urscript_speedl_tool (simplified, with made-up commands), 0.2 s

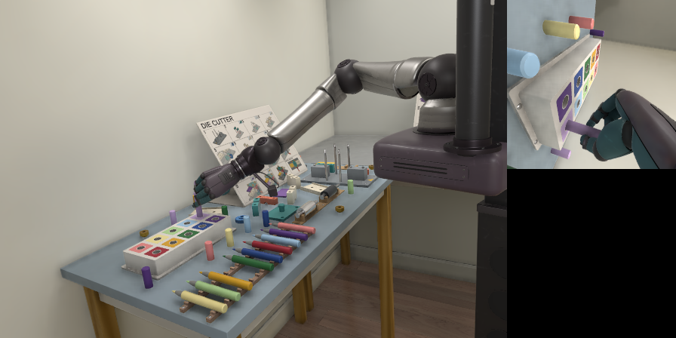R -190 336 1015, -74 54 40, -49 -3 -87, 4, tips 16 34 124, 16 60 125, 7 45 63, -10 43 56, -22 42 51. Base. Camera 420, -3 25 97, 99 11 0

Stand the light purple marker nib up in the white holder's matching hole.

speedl(in_tool([0.009, 0.003, 0.001, 0.00, 0.00, 0.00]), a=5)
rq_move(255)
set_thumb([0.000, 0.000, 0.000])
set_index([0.000, 0.000, 0.000])
set_middle([0.000, 0.000, 0.000])
set_ring([0.000, 0.000, 0.000])
set_little([0.000, 0.000, 0.000])
set_base([0.000, 0.000, 0.00])
